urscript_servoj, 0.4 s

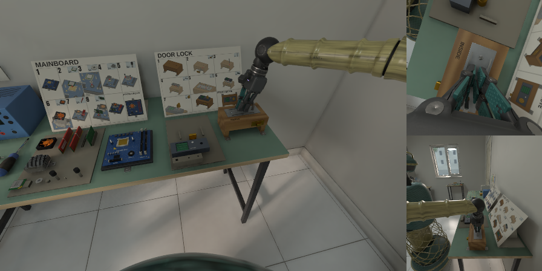R joints 113 30 66 87 125 74 -67, 804 -49 910, -11 24 -96, 91 42 0, 8. Torso joints 489. Camera 132 13 1343, 73 12 -68, 16 -99 0
servoj([1.9716, 0.5239, 1.1567, 1.5231, 2.1794, 1.2844, -1.1657])
rq_move(238)
set_torso([0.489])

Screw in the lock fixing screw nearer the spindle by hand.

servoj([2.1026, 0.5128, 0.9911, 1.6238, 2.1322, 1.0393, -0.3534])
rq_move(255)
